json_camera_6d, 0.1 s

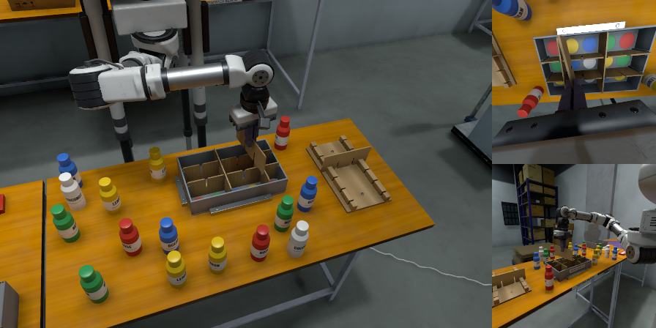R 13 -62 972, -6 68 74, -88 31 -35, 2. Base. Camera 824, 6 -68 -73
{"arm": {"position": [0.013, -0.062, 0.972], "rotation": [0.466, 0.669, -0.579, -0.883, 0.310, -0.352], "gripper": 0.002}, "base": [0.000, 0.000, 0.000]}

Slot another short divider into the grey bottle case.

{"arm": {"position": [-0.009, -0.053, 0.972], "rotation": [0.363, 0.699, -0.616, -0.930, 0.232, -0.285], "gripper": 0.000}, "base": [0.000, 0.000, 0.000]}
